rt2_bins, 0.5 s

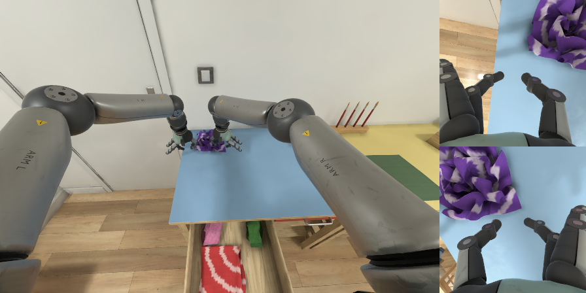R 737 -31 855, 26 -3 -97, -20 -98 -2, 40, tips 0 -30 145, 23 99 133, 0 28 147, -23 103 129. L 715 160 860, 26 0 -97, 12 -99 3, 30, tips 0 25 145, 23 -101 131, 0 -23 146, -23 -101 131. Base. Camera 139 -1 1411, 72 -2 -69, -3 -100 0

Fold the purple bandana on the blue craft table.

0 138 134 126 123 124 146 175 128 128 128 128 128 128 128 128 128 128 128 128 139 129 128 134 123 108 194 128 128 128 128 128 128 128 128 128 128 128 128 128 128 128
